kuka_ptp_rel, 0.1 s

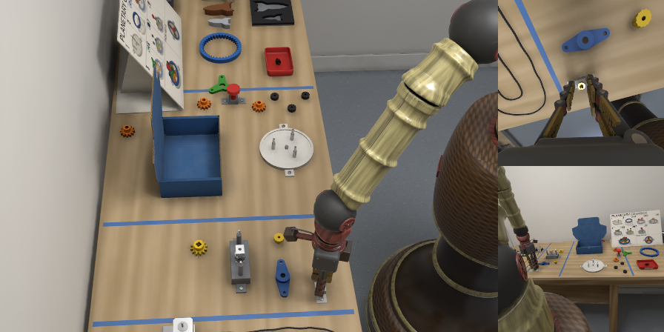R joints -52 32 30 85 0 34 -136, 403 473 836, 0 0 -100, 13 -99 0, 27. Torso joints 246. Camera 334 1212 2105, 20 -61 -77, -94 -33 2

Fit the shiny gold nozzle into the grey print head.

GRIP(0.0)
